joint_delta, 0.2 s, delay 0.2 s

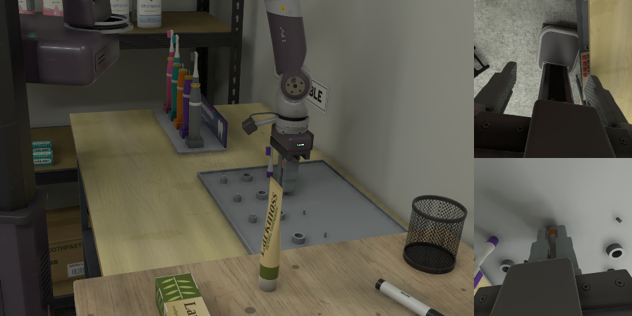R joints 92 55 32 80 1 13 -25, 46 -580 33, 0 0 -100, -93 -38 0, 13. L joints -17 0 22 119 0 39 17, 334 102 327, 0 0 -100, 0 -100 0, 94. Torso joints 873. Base. Camera -1050 -503 549, 92 3 -39, 5 -100 5

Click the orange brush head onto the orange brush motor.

R487358504606496530522487 L501500500500500500499500 B500500500
